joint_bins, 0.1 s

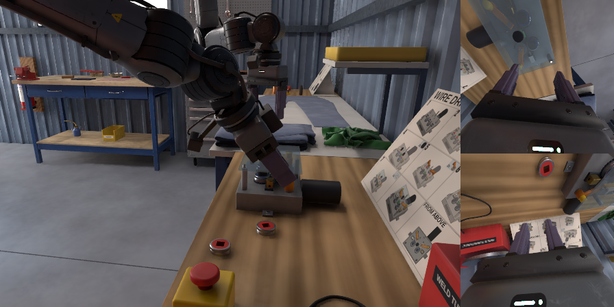R joints -39 39 -9 117 -17 -28 41, 298 -251 158, 54 30 -79, -29 94 16, 34. L joints -2 21 -60 117 49 -101 72, 252 71 196, 0 -1 -100, -86 51 -1, 72. Torso joints 715. Base. Camera 291 -775 359, -15 94 -31, 99 16 0

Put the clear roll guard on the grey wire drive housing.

128 128 128 128 128 128 128 92 124 136 132 136 129 127 125 255 128 128 128 128
